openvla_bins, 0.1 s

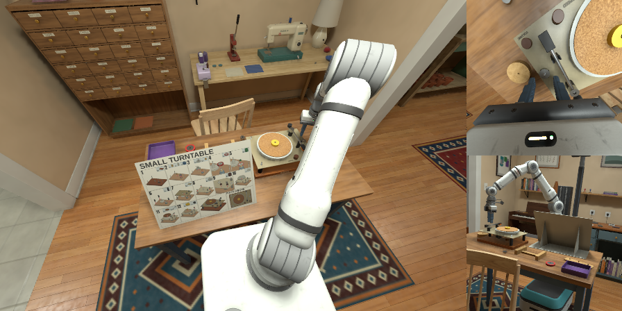R 362 -106 850, 0 62 78, -97 -18 14, 36. Base. Head -11 51. Camera 1546, 0 -62 -78

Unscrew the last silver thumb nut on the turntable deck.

128 132 133 128 128 128 84 128 128 128 128 128
